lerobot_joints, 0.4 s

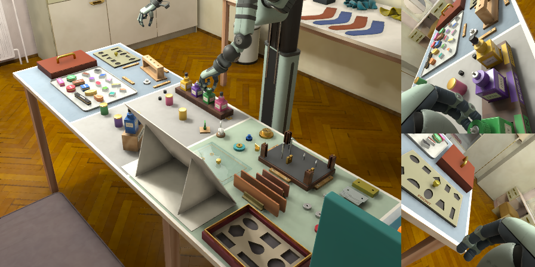R joints 145 50 -24 103 -13 8 -51, 472 -486 116, 9 -2 -100, 99 -8 10, 24, tips 12 21 105, 20 57 106, 5 58 106, -8 34 55. L joints 125 21 -24 108 -42 0 -63, 461 298 87, -3 0 -100, -77 63 2, 16, tips 12 -23 104, 20 -52 105, 5 -52 105, -8 -36 47. Torso joints 743. Base. Camera 1173 1754 942, -35 -75 -56, -91 42 0
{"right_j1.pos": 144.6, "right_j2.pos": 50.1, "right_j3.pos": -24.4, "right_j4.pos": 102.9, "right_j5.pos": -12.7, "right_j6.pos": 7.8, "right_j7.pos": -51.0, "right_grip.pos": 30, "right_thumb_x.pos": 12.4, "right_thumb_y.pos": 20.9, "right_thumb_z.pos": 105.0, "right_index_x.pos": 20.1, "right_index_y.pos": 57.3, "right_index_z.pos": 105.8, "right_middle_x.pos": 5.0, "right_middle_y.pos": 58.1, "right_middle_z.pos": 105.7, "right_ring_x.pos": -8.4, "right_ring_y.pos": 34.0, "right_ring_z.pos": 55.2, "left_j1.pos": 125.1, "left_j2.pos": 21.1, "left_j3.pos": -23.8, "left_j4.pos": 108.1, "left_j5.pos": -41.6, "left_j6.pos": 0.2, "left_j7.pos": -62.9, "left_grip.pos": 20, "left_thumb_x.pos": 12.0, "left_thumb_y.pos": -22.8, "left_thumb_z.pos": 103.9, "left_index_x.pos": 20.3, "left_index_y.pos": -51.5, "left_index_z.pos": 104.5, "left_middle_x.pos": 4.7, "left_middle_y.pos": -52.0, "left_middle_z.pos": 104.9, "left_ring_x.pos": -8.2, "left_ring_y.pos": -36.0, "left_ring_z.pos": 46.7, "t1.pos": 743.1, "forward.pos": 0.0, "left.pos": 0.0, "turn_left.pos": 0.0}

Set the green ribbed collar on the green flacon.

{"right_j1.pos": 144.6, "right_j2.pos": 50.1, "right_j3.pos": -24.3, "right_j4.pos": 102.9, "right_j5.pos": -12.6, "right_j6.pos": 7.8, "right_j7.pos": -51.0, "right_grip.pos": 31, "right_thumb_x.pos": 12.5, "right_thumb_y.pos": 20.7, "right_thumb_z.pos": 105.0, "right_index_x.pos": 20.1, "right_index_y.pos": 57.2, "right_index_z.pos": 105.8, "right_middle_x.pos": 4.9, "right_middle_y.pos": 58.5, "right_middle_z.pos": 105.7, "right_ring_x.pos": -8.4, "right_ring_y.pos": 33.8, "right_ring_z.pos": 54.9, "left_j1.pos": 113.9, "left_j2.pos": 22.5, "left_j3.pos": -22.5, "left_j4.pos": 82.4, "left_j5.pos": -57.7, "left_j6.pos": -35.9, "left_j7.pos": -84.2, "left_grip.pos": 2, "left_thumb_x.pos": 13.0, "left_thumb_y.pos": -38.8, "left_thumb_z.pos": 99.0, "left_index_x.pos": 18.8, "left_index_y.pos": -44.1, "left_index_z.pos": 102.0, "left_middle_x.pos": 4.7, "left_middle_y.pos": -44.3, "left_middle_z.pos": 101.1, "left_ring_x.pos": -8.2, "left_ring_y.pos": -36.1, "left_ring_z.pos": 46.6, "t1.pos": 743.0, "forward.pos": 0.0, "left.pos": 0.1, "turn_left.pos": 0.0}
